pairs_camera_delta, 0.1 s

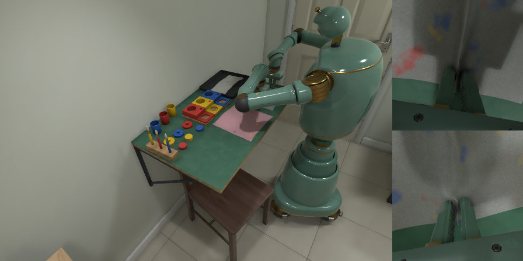R 505 -290 1514, 12 75 65, -79 -33 52, 10. L 383 -179 1406, 11 75 65, 78 34 -53, 10. Base. Camera 1782, -12 -75 -65

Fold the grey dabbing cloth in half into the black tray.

R: position x=+0 y=+1 z=+2 grip=-1 | L: position x=+0 y=+3 z=+2 grip=-1 | base forward=+0 left=+0 turn_left=+0.0
